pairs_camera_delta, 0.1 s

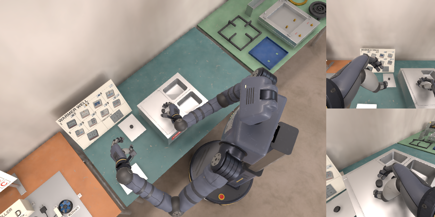R 4 15 1665, -57 12 81, 29 -90 33, 41, tips 15 19 124, 24 75 125, 6 75 125, -10 40 66, -22 39 59. L -184 175 1335, 32 -24 92, 84 52 -16, 39, tips 15 -20 125, 23 -74 125, 6 -74 126, -10 -40 66, -21 -39 59. Base. Camera 1737, -5 -38 -92

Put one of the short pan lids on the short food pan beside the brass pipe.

R: grip=-1 thumb thumb_x=+0 thumb_y=+0 thumb_z=+0 index index_x=+0 index_y=+0 index_z=+0 middle middle_x=+0 middle_y=+0 middle_z=+0 little little_x=+0 little_y=+0 little_z=+0 | L: position x=+0 y=+0 z=+0 rotation rx=+0.0 ry=+0.0 rz=+0.1 grip=-1 thumb thumb_x=+0 thumb_y=+0 thumb_z=+0 index index_x=+0 index_y=+1 index_z=+1 middle middle_x=+0 middle_y=+0 middle_z=+0 ring ring_x=+0 ring_y=+0 ring_z=-1 little little_x=+0 little_y=+0 little_z=+0 | base forward=+0 left=+0 turn_left=+0.0
